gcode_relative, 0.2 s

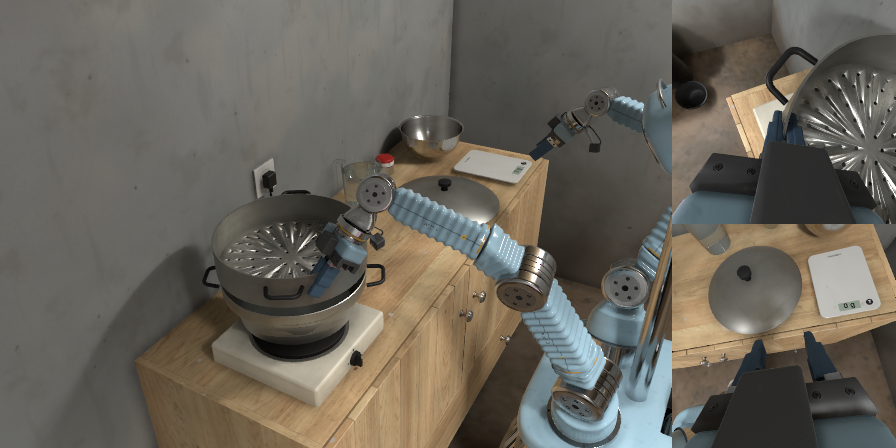R 378 -402 914, 64 0 -77, -1 -100 0, 56. L 542 493 969, 35 51 -79, 85 -53 4, 8. Camera -56 1297 1735, 47 -71 -53, -85 -53 -5

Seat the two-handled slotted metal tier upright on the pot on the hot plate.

T2 G91 G1 X0.0 Y0.0 Z0.0 A0.0 B0.0 C0.0 S0.1
